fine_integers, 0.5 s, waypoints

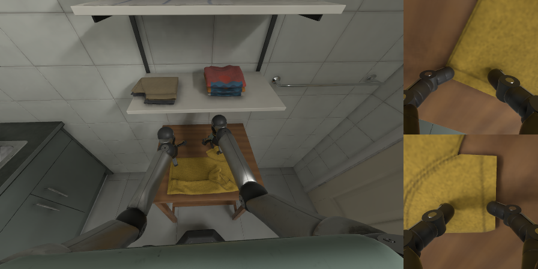R 615 -115 806, -1 0 -100, 86 51 -1, 35, tips 0 -27 145, 23 102 130, 0 25 146, -23 102 129. L 552 140 802, 0 0 -100, -92 -39 0, 36, tips 0 28 145, 23 -103 129, 0 -26 146, -23 -99 132. Base. Head -3 49. Camera 133 -4 1507, 66 -3 -75, -5 -100 0
61502,-11532,80563,-15511,-27176,28,3487,0,-2741,14490,2303,10162,13014,0,2516,14636,-2303,10247,12897,55222,14028,80159,26209,-17304,48,3600,0,2794,14491,2303,-10279,12889,0,-2576,14633,-2303,-9938,13202,0,0,0,-522,8493

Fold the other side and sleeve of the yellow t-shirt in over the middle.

61478,-11499,80012,-15501,-27185,26,3542,0,-2784,14503,2303,10309,12956,0,2551,14644,-2303,10200,12937,55194,14033,79695,26205,-17306,48,3606,0,2812,14497,2303,-10241,12933,0,-2632,14660,-2303,-10361,12804,-16,3,-1,-522,8489
